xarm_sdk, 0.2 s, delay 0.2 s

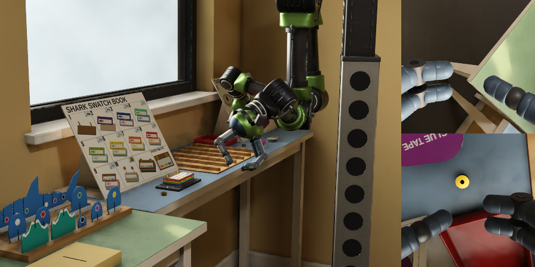R 323 -366 822, 0 0 -100, 47 88 0, 28, tips 0 -23 129, 12 21 130, -12 22 131. L 197 640 908, 14 50 -85, 87 35 35, 27, tips 0 23 129, 12 -22 131, -12 -22 131. Base. Camera -15 2164 1270, 19 -97 -18, -98 -20 0
right.set_servo_cartesian([322.9, -366.4, 822.5, 179.8, -0.3, 151.9])
right.set_gripper_position(186)
right.move_thumb(0.0, -23.0, 129.2)
right.move_index(11.5, 21.4, 130.3)
right.move_middle(-11.5, 22.0, 130.6)
left.set_servo_cartesian([197.2, 640.3, 908.3, 157.9, -23.1, 120.6])
left.set_gripper_position(183)
left.move_thumb(0.0, 22.7, 129.5)
left.move_index(11.5, -21.6, 130.7)
left.move_middle(-11.5, -21.6, 130.7)
base.move(0.0, 0.0, 0.0)

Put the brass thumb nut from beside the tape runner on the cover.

right.set_servo_cartesian([308.8, -373.3, 803.0, 179.9, -0.2, 149.1])
right.set_gripper_position(185)
right.move_thumb(0.0, -22.7, 129.0)
right.move_index(11.5, 21.7, 130.4)
right.move_middle(-11.5, 21.8, 131.0)
left.set_servo_cartesian([197.1, 640.4, 908.3, 157.9, -23.0, 120.7])
left.set_gripper_position(189)
left.move_thumb(0.0, 22.8, 129.6)
left.move_index(11.5, -21.7, 130.6)
left.move_middle(-11.5, -21.7, 130.6)
